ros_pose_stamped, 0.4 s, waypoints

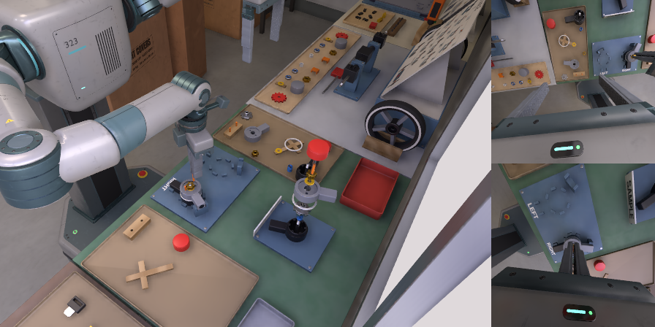R 507 -49 912, -1 -1 -100, 89 -46 0, 4. L 498 257 1134, 0 0 -100, 0 -100 0, 128. Base. Camera 941 -518 1642, -35 58 -74, 83 56 4
right_pose: {position: {x: 0.5066, y: -0.0491, z: 0.9121}, orientation: {x: 0.854, y: 0.520, z: -0.004, w: 0.002}}
right_gripper: {position: 0.0037}
left_pose: {position: {x: 0.4983, y: 0.2575, z: 1.1339}, orientation: {x: 1.000, y: 0.001, z: -0.001, w: 0.001}}
left_gripper: {position: 0.1280}
base: {forward: 0.0000, left: 0.0000, turn_left: 0.000}

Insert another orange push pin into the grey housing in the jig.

right_pose: {position: {x: 0.5082, y: -0.0447, z: 0.8941}, orientation: {x: 0.843, y: 0.539, z: 0.000, w: 0.001}}
right_gripper: {position: 0.0000}
left_pose: {position: {x: 0.4984, y: 0.2571, z: 1.1339}, orientation: {x: 1.000, y: 0.001, z: -0.001, w: 0.001}}
